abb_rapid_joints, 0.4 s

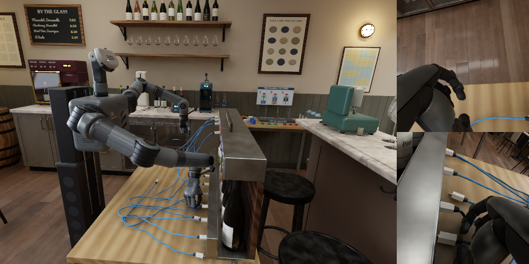R joints 65 29 -80 66 -122 99 -8, 543 -124 2, 24 -2 -97, -41 -91 -9, 7, tips 17 29 107, 25 62 108, 6 43 75, -13 41 67. L joints 73 117 -97 103 -76 64 -59, 426 470 183, 36 -48 -80, 41 -69 60, 11, tips 17 -27 108, 26 -66 109, 6 -44 75, -13 -40 67. Torso joints 666. Base. Camera 601 -997 636, -7 96 -28, 100 8 2
T_ROB_R: MoveAbsJ [64.8,28.5,-80.3,65.9,-121.9,99.3,-7.8], vmax, fine, tool0;
T_ROB_R: g_MoveTo 7.1;
T_ROB_R: Set_thumb [17.3,29.0,107.5];
T_ROB_R: Set_index [25.3,61.7,108.2];
T_ROB_R: Set_middle [5.6,43.4,75.0];
T_ROB_R: Set_ring [-13.1,40.5,66.6];
T_ROB_L: MoveAbsJ [73.2,116.9,-96.9,103.4,-75.9,64.2,-59.5], vmax, fine, tool0;
T_ROB_L: g_MoveTo 11.3;
T_ROB_L: Set_thumb [17.3,-27.2,107.9];
T_ROB_L: Set_index [25.7,-65.9,108.9];
T_ROB_L: Set_middle [5.6,-44.1,75.2];
T_ROB_L: Set_ring [-13.1,-40.1,66.9];
Set_torso [666.4];
Set_base [0.0,0.0,0.0];

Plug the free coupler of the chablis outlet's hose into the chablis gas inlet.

T_ROB_R: MoveAbsJ [64.4,28.3,-80.2,65.2,-122.0,98.5,-7.6], vmax, fine, tool0;
T_ROB_R: g_MoveTo 0.2;
T_ROB_R: Set_thumb [17.3,33.5,107.5];
T_ROB_R: Set_index [25.1,55.0,109.1];
T_ROB_R: Set_middle [5.6,43.2,74.6];
T_ROB_R: Set_ring [-13.5,40.5,65.9];
T_ROB_L: MoveAbsJ [73.2,116.7,-96.8,103.3,-75.9,64.3,-59.4], vmax, fine, tool0;
T_ROB_L: Set_index [25.6,-66.2,108.9];
T_ROB_L: Set_middle [5.6,-43.7,75.2];
T_ROB_L: Set_ring [-13.2,-40.1,67.0];
Set_base [0.1,0.0,0.0];
